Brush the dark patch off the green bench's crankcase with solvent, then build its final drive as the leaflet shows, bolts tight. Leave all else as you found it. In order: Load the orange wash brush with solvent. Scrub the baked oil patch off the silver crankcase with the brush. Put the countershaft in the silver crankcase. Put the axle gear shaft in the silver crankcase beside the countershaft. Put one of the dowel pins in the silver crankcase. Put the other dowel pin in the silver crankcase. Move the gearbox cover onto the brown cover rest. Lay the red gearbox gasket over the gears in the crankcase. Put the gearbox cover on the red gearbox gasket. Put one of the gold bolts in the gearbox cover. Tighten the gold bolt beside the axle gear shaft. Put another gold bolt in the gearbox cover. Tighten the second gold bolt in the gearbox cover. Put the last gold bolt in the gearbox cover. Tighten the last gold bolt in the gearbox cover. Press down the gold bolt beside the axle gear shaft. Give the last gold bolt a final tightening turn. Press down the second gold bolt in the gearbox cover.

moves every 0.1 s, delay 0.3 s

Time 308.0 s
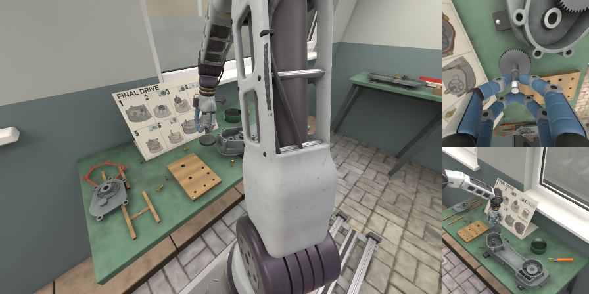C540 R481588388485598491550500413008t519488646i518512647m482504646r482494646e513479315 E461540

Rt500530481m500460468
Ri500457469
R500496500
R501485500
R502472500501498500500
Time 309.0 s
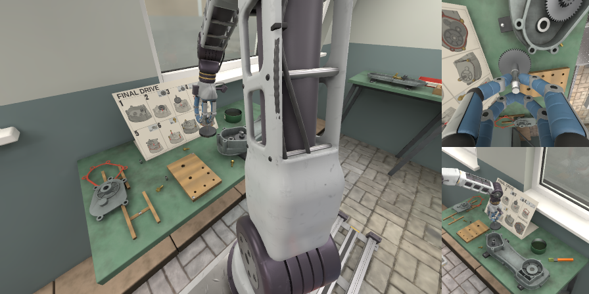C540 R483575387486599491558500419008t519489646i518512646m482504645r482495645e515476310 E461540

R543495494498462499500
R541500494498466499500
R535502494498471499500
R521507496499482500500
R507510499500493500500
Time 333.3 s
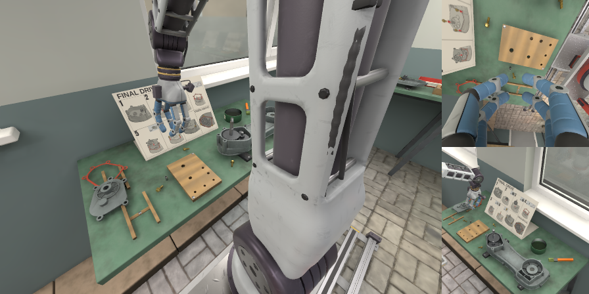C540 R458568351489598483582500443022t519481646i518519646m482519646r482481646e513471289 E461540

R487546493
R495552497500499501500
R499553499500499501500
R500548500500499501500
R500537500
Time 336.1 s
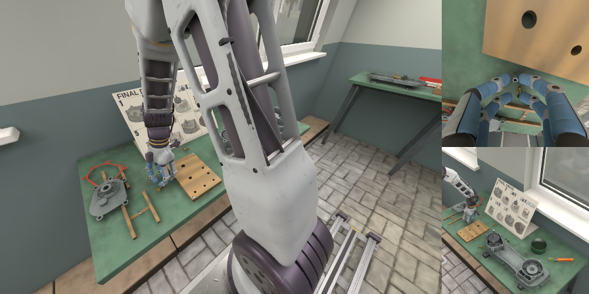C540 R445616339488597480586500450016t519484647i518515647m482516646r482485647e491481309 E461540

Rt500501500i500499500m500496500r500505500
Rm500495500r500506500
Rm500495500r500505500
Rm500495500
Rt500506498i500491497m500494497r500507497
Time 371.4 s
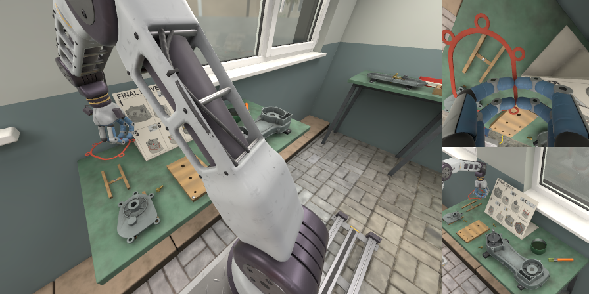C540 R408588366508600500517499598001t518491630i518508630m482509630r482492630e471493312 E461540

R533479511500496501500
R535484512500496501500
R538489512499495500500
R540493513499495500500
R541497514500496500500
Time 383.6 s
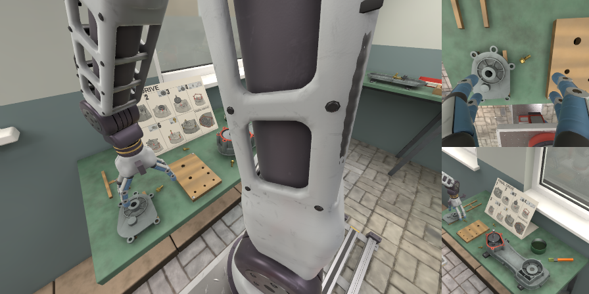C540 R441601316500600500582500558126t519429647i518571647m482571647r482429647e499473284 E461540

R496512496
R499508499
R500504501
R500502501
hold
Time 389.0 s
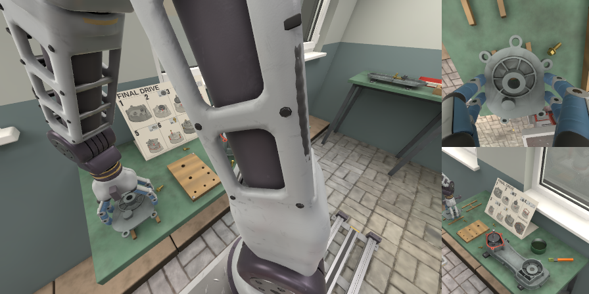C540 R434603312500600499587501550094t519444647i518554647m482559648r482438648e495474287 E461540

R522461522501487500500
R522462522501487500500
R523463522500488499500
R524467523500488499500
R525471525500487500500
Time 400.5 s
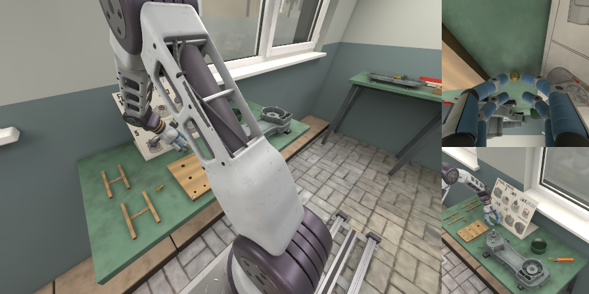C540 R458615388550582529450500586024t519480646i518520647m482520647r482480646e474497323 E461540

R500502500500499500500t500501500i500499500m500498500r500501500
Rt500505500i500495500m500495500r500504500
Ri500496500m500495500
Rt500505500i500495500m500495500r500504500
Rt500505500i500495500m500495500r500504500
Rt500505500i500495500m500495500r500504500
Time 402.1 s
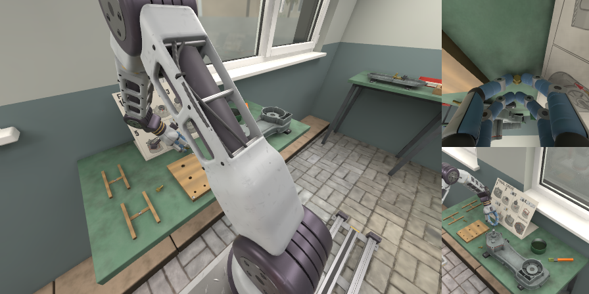C540 R458616388549582529449500586013t518489647i518518647m482506647r482492647e474497323 E461540

R500501500
R500497500
R500491500
R500485501
R500483500
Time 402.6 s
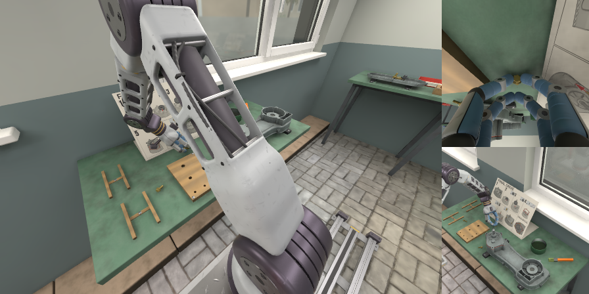C540 R458616388549582529449500586010t518490646i518516646m482505647r482492646e474497323 E461540

R500487500
R500493500
R500498500
hold
R500500500
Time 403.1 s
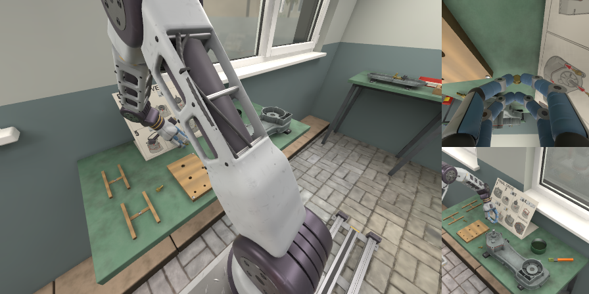C540 R458609388549582529449500586010t518490646i518516646m482505647r482492646e476494321 E461540

hold
R502496501498499501500
R511479504487495505500
R520460508476490510500
R526452511471487514500
R527456512470486515500
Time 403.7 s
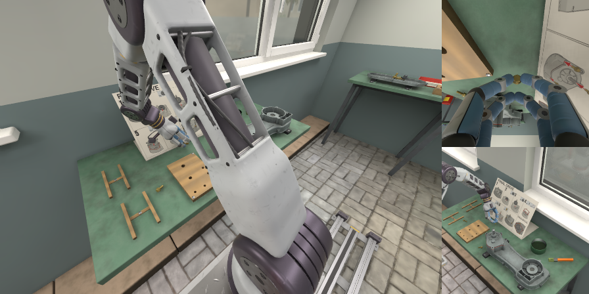C540 R459608388548584527448503585010t518490646i518516646m482505647r482492646e477494320 E461540

R532464513470486516500
R538474514471485517500
R545485517472485519500
R550494518473486520500
R553500519474487521500
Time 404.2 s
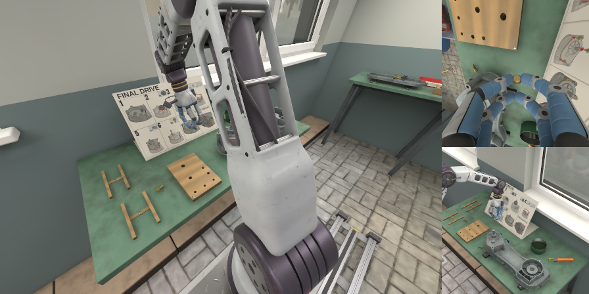C540 R475585393519597483423525558010t518490646i518516646m482505647r482492646e500487326 E461540

R552502518475487522500
R546505516479489520500
R536508512484492516500
R520511507490495509500
R507513502496498503500
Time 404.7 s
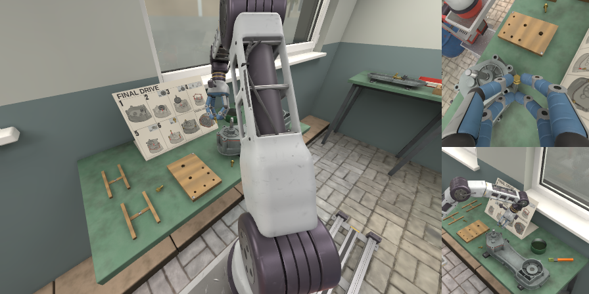C540 R500583402492582443404510528010t518490646i518516646m482505647r482492646e516503349 E461540

R501510500
R501506500
hold
hold
hold
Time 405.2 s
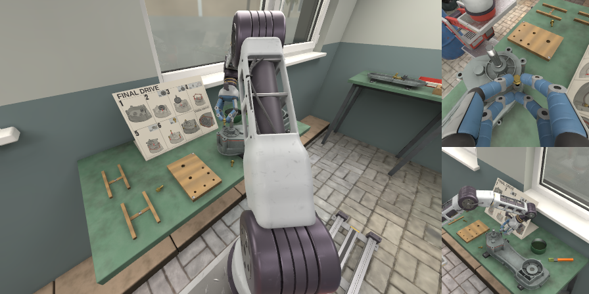C540 R505588403488575435403504523010t518490646i518516646m482505647r482492646e519510355 E461540

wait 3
R500501500
R500503500501500500500
R500504500
R500503500
R500504501
R500504501
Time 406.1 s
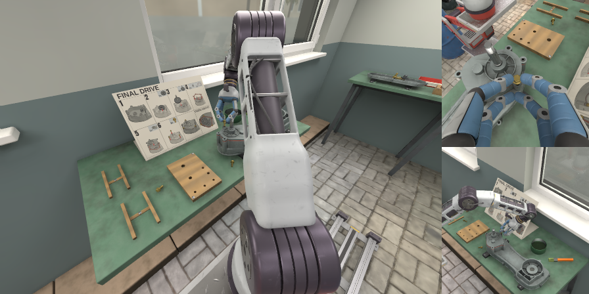C540 R505589403488576436403504523010t518490646i518516646m482505647r482492646e519510355 E461540

hold
hold
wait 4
R500504499t500506498i500490497m500489495r500510496
R500508499t500511495i500483493m500482491r500517492
R500509500t500515494i500478491m500478488r500522489
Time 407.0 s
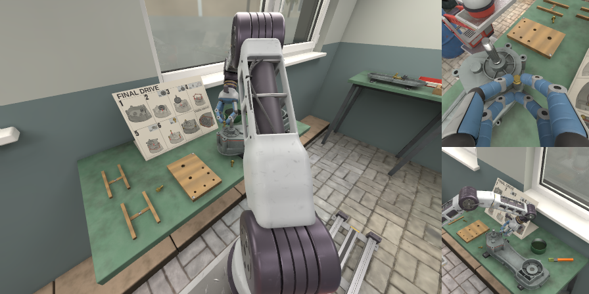C540 R505591404488576436403504523010t518490646i518516646m482505647r482492646e519510356 E461540

R500507501t500511495i500484494m500483491r500516492
R500504500t500503499i500495499m500495498r500505498
Rt500499500i500501500m500501500r500499500
Rt500499500i500502500m500501500r500499500
Rt500499500m500501500r500499500
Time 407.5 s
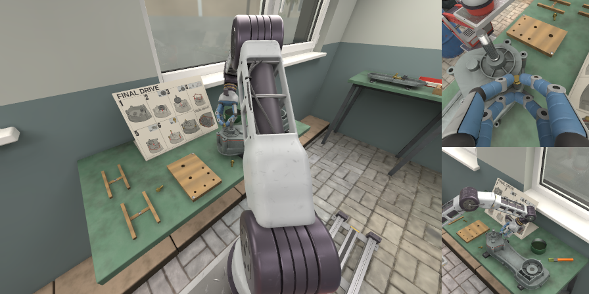C540 R505594403488576436403504523007t518491646i518514646m482503646r482493646e519511357 E461540

Rt500499500i500501500m500501500r500499500
Rt500496500i500503500m500503500r500497500
Rt500492500i500508500m500508500r500492500
Rt500492500i500509500m500512500r500491500
Rt500495500i500506500m500511500
Rt500499500i500501500
Ri500498500
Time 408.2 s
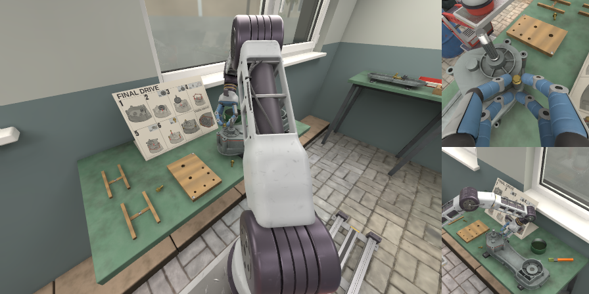C540 R505594403488576436403504523018t518486646i518519646m482508647r482488646e519511357 E461540

Ri500497500
Ri500497501
Ri500497501
Ri500497500
Ri500497500
R500497500501501499500t500501500m500499500r500501500
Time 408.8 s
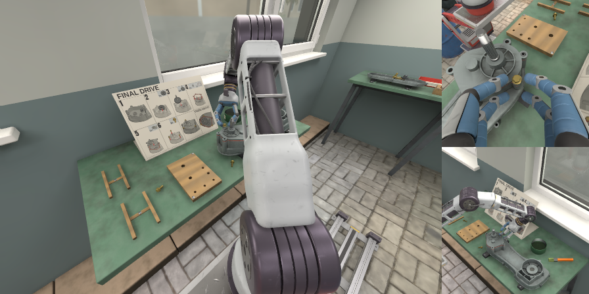C540 R505594403488576436403504523026t518481647i518522646m482519647r482481647e519511356 E461540

R500484500503507495500t500502499i500496499m500496499r500503499
R499471499506515489500t500501500i500499500m500499500r500501500
R497470497511526484500
R494479495514535481500
R492488492515540482500
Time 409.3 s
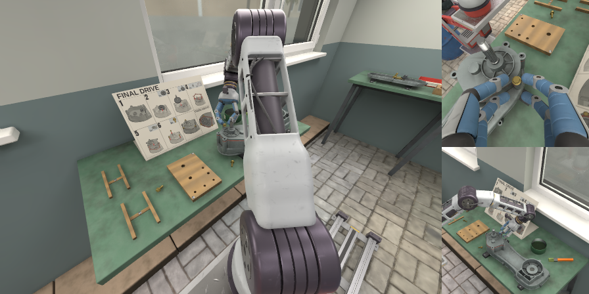C540 R506588406487580441407511534019t518483646i518518646m482517646r482483646e519506355 E461540

R490496491515541483500
R490498491516541484500
R490501492516540485500
R493510494513535489500
R496520497510528493500
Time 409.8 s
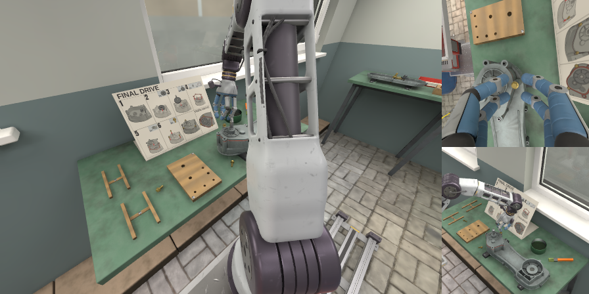C540 R501583401486595471451519585020t518482646i518518647m482518647r482482646e519490335 E461540

R498517499506516497500
R499508499503505499500
hold
hold
hold
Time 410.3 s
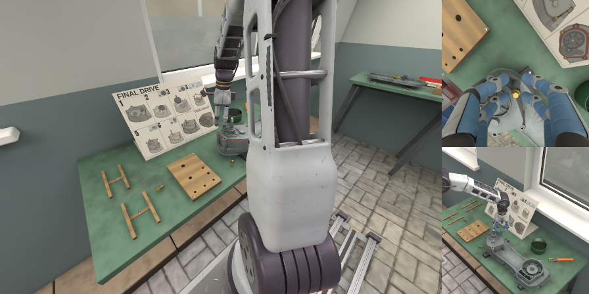C540 R499590399493600495500505600020t518482646i518518647m482518647r482482646e517481321 E461540

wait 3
R501501503500522499500t500501500i500499500m500499500r500501500
R502502506501543498500i500498500m500498500
R503502507502551497500t500505500i500495500m500495500r500505500
R503502505502548497500i500495500m500495500
R502501503501531499500t500505500i500495500m500495500r500505500
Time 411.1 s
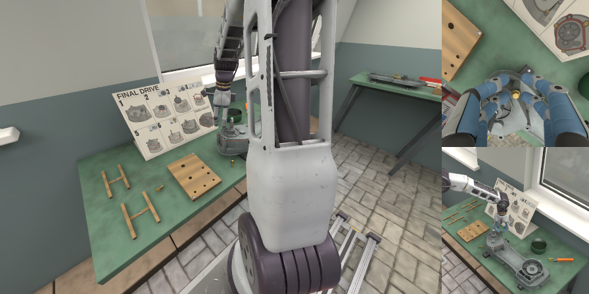C540 R499590400493600497521505598019t518483646i518518647m482517647r482482646e517481321 E461540

R501501501501515500500t500502500i500498500m500498500r500502500
R502501502501520499500t500503499i500494498m500493497r500506498
R504501502501534498500t500508496i500486494m500485493r500514494
R505501502501542498500t500514493i500479489m500477488r500522489
R505500502501544498500
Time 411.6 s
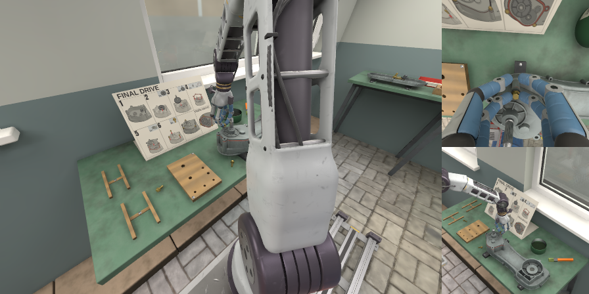C540 R501591402497600503578501563007t518489646i518512646m482513647r482487647e517481321 E461540

R505500501501544498500t500507497i500491495m500482492r500517492
R506500500502544498500t500502498i500497498m500487494r500511495
R506500498502544498500t500499500i500501500m500491496r500507497
R505500498501541498500t500493502i500508502m500499499r500499500
R503500498500526498500t500490502i500512503m500504500r500495501
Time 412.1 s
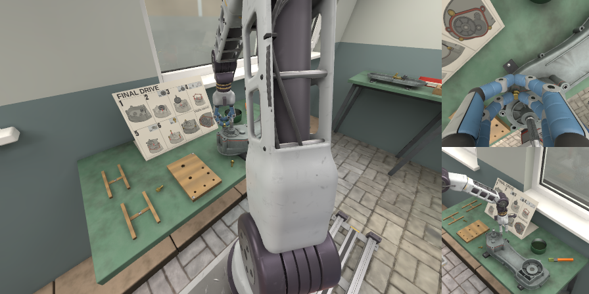C540 R504591403503600505600497496000t518493644i518504643m482512646r482489645e516481321 E461540

R501499499500510499500t500491502i500511503m500505500r500494501
R500499500r500494501
R499500501500496500500r500497501
R497500501499477501500r500499500
R494499501499456502500t500501500
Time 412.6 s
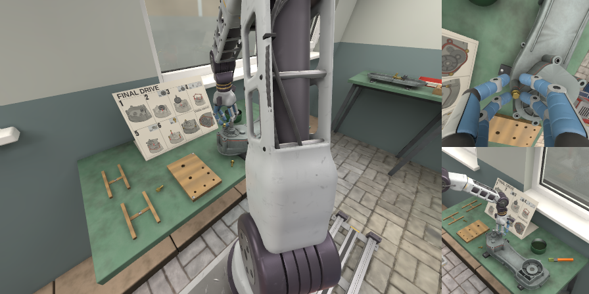C540 R506590403508600503587495450018t518483646i518516646m482517646r482484646e516481321 E461540

R493500501499447503500m500499500r500501500
R493500500498445503500
R493500498498445502500
R493500497498445503500
R494501495498444503500
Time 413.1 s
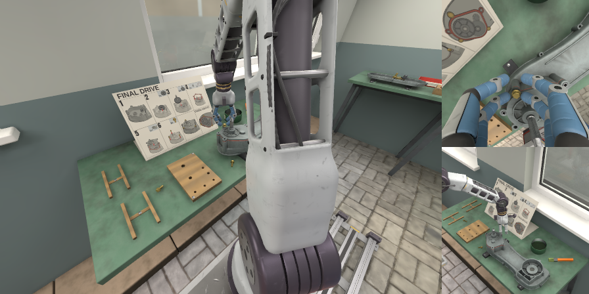C540 R503590403502600505599498512018t518483646i518517646m482517646r482483647e516481320 E461540

R496501494498444503500t500501500i500499500m500499500r500502500
R497500493498445503500t500504500i500495500m500496500r500505500
R498500494498449503500r500505500
R499500496499467502500t500504500i500495500m500496500r500505500
R500500499500492500500t500502500i500498500m500498500r500501499
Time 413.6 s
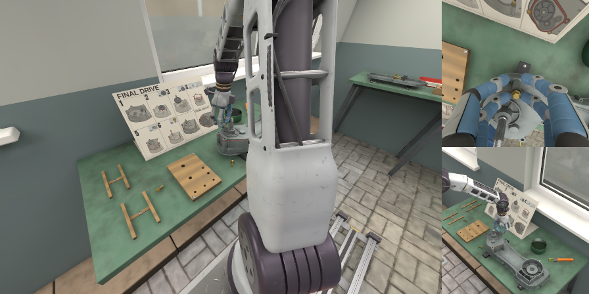C540 R499591400494600498531504595016t518484646i518516646m482516646r482485647e517481321 E461540

R501500503501521499500t500503499i500494498m500494498r500507497
R501501506501543498500t500508496i500487494m500486494r500516493
R503501507502553497500t500513493i500479489m500478489r500524488
R504501506502555497500t500512493m500477488r500524487
R505500505502556498500t500507496i500490494m500482491r500520490
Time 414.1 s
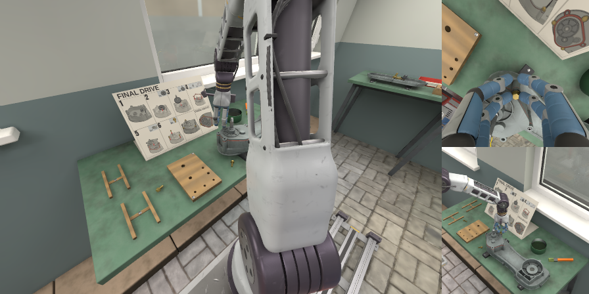C540 R499591400493600497525504597005t518489646i518510646m482513646r482487647e517481321 E461540

R507500504502556497500t500499500i500501500m500492497r500509496
R507500502502555497500t500495502i500506502m500498499r500503499
R507500501502555497500t500495502i500506502
R507500499502555498500t500495501i500506502m500499499r500501499
R507500498502552498500t500495501i500507502m500501500r500498500
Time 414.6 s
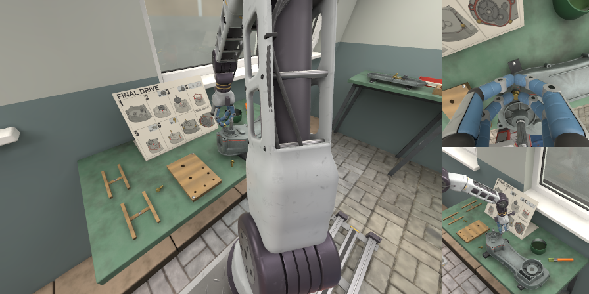C540 R502591403500600504596498528000t518492644i518505643m482512646r482489646e516481321 E461540

R505500498501533498500t500495501i500508502m500503500r500495500
R501499499500512499500m500503501r500495501
Ri500503501
hold
hold
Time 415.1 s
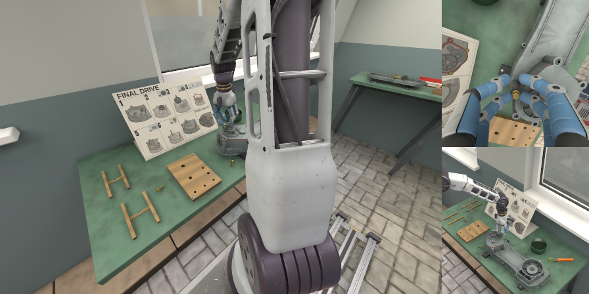C540 R506591403508600503587495451017t518484646i518516646m482516646r482485646e516481321 E461540

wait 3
R498500501499481501500
R495500502499463502500
R494500502499456502500
R494500500499456502500
R494500499498456502500
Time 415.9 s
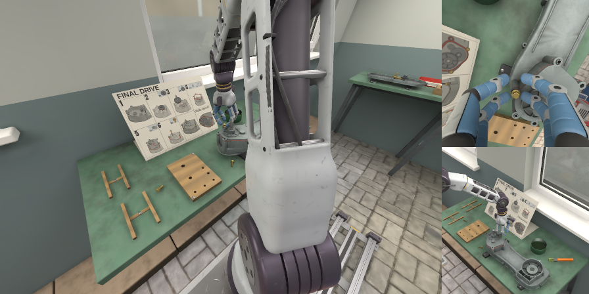C540 R505591403507600504592495460018t518483646i518517647m482517647r482483647e516481321 E461540

R495500499498455502500t500501501i500498500m500498500r500502500
R495501498499455502500t500504501i500495500m500494500r500506500
R495501497499458502500
R497501497499474502500t500506500i500495500m500495500r500506500
R499501499499494501500t500503498i500496498m500496498r500504498
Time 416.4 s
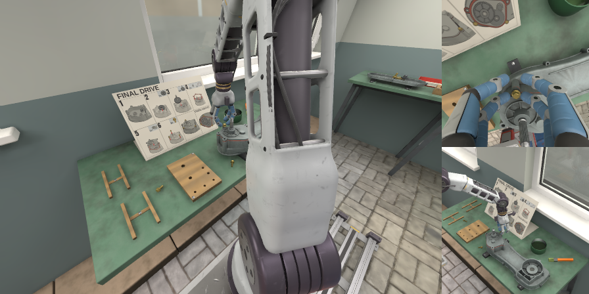C540 R502591403499600503588499548017t518483647i518516647m482516647r482483647e516481320 E461540

R502500501500517499500t500507497i500490496m500488495r500511495
R504501503501535498500t500510494i500485492m500481491r500517491
R506500503502543498500t500511495i500484492m500479490r500520490
R506500502502545498500t500506497i500490495m500482491r500517492
R506500501502545498500t500499500i500501500m500493496r500507497
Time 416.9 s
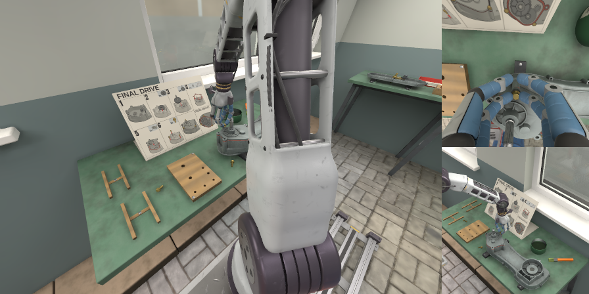C540 R501591402497600502576501565003t518490645i518509645m482513647r482488647e517481321 E461540

R506500500501545498500t500496501i500505502m500497498r500502499
R506500499501545498500t500494501i500507502m500498499r500500499
R505500498501541498500t500493502i500509503m500502500r500497500
R503500499501526498500t500493502i500509502m500504500r500496501
R501499500r500496501
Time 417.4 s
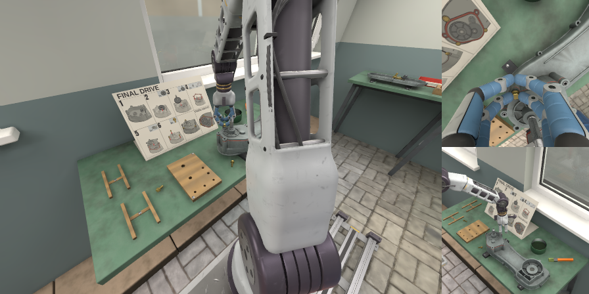C540 R504591403504600505599497488000t518491644i518506643m482513646r482488646e516481321 E461540

Rm500503501
R500500500500496500500m500501500
R497500501499477501500
R494500501499457502500
R493500501498447503500
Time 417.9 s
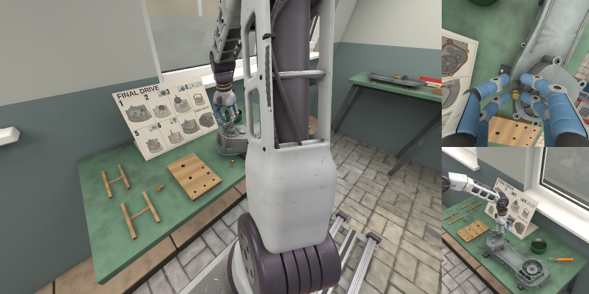C540 R506591403508600503587495451018t518483647i518517646m482517646r482484646e516481321 E461540

R493500500498445503500
R493500498498445503500
R493500496498445503500
R494500495498444503500
R495500495499444503500t500502500i500499500m500499500r500502500
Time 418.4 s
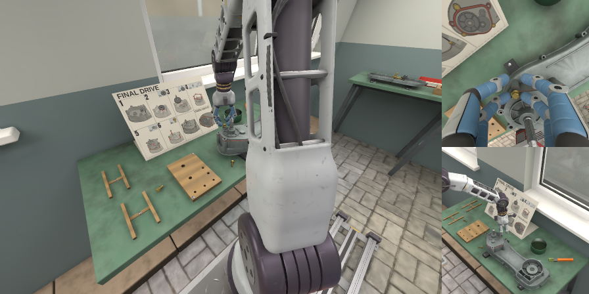C540 R503591403501600504598498522019t518483647i518517646m482517646r482483647e516481320 E461540

R497500494499445503500t500505500i500496500m500496500r500505500
R498501493498449502500t500505500
R499501496498468501500t500505500i500496500m500496500r500505500
R500500499499492501500i500496500m500496500r500501500
R501500503501521499500t500503498i500495498m500495498r500506497
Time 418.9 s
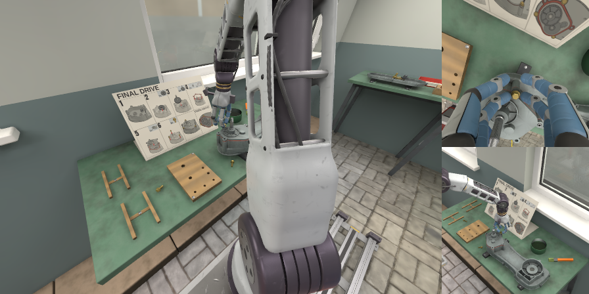C540 R499591400494600498531504595016t518485647i518516646m482516646r482485647e517481321 E461540

R502500506502543498500t500508496i500488495m500487495r500515494
R503501507502553498500t500512494i500482491m500480490r500522490
R504500506502555497500t500511495i500484492m500479490r500523489
R505500505502555497500t500507497i500490495m500484492r500519491
R506500504502555498500t500499500i500500499m500493498r500509497
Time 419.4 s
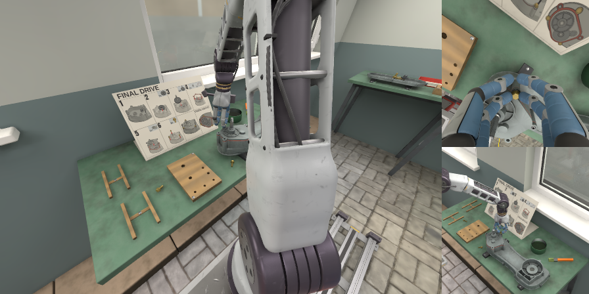C540 R500591401494600499544503590000t518493644i518507644m482512646r482488646e517481321 E461540

R507500503502555498500t500496501i500505502m500498499r500503499
R507500501502555497500t500496501i500505502m500498499r500503499
R507501500502556497500t500496501i500506502m500499499r500501499
R507500499502552497500t500494502i500507502m500502500r500498500
R504500499501532498500t500493501i500507501m500503500r500495500
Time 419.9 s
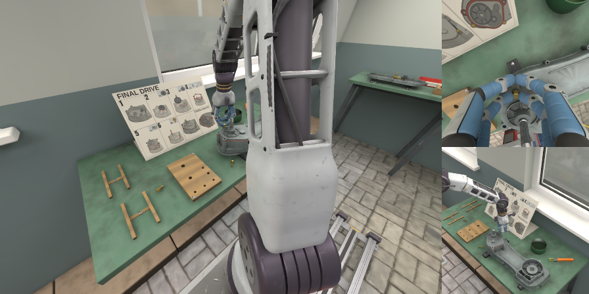C540 R503591403501600505598498519000t518492644i518507644m482512646r482489646e516481320 E461540

R501500499500512499500i500505501m500503500r500495500
Rt500497500m500503500
Rm500501500
hold
hold
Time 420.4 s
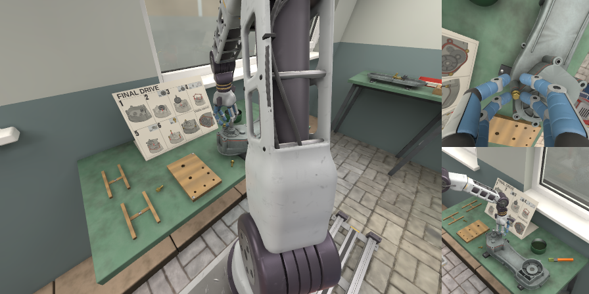C540 R506591403508600503587494451017t518484646i518516646m482516646r482484646e516481321 E461540

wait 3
R497499501499477502500
R494499502499454503500
R493500501499445503500
R492501499498444502500
R493500498498443502500
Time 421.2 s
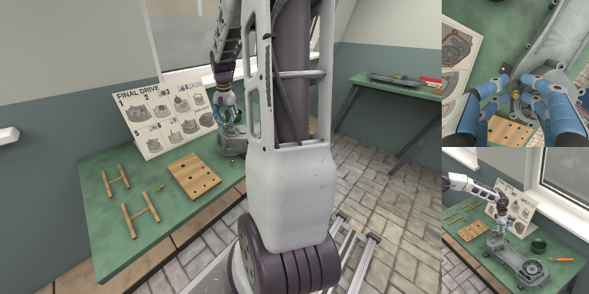C540 R504591403505600505598496482018t518483646i518517646m482517646r482483646e516481320 E461540

R493500497498443503500r500501500
R495500495498444503500
R495501494498444503500t500501500i500499500
R497500493498444503500t500504500i500495500m500496500r500504500
R498500493498448503500
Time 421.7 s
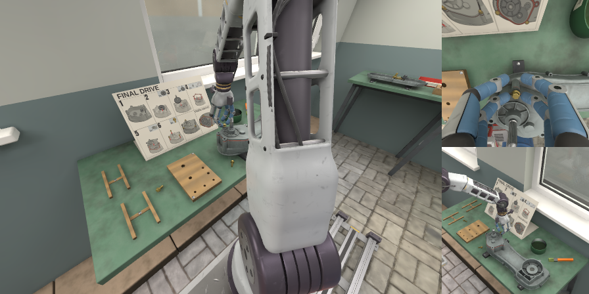C540 R501591402496600502572501569018t518483646i518517646m482517646r482483646e516481321 E461540

R499500496499467502500t500504500i500495500r500504500
R500501499500491500500t500504500i500496500m500496500r500504500
R501501503500519499500t500501499i500497499m500498499r500503499
R501500506501541498500t500505498i500491496m500490496r500510496
R503500507502550498500t500510494i500483491m500482491r500518491
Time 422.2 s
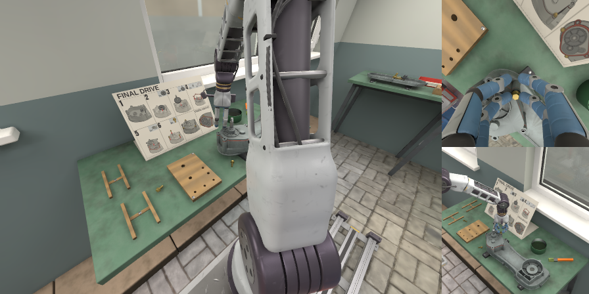C540 R499591399493600495500505600009t518487646i518512647m482514646r482486647e517482322 E461540

R503500506502551498500t500513493i500480489m500477489r500524488
R505500505502552497500
R505500504502552497500t500504498i500494497m500488495r500513494
R506500503502552498500t500496502i500504502m500498500r500503499
R506500502502552498500t500495502i500506503m500499500r500502500
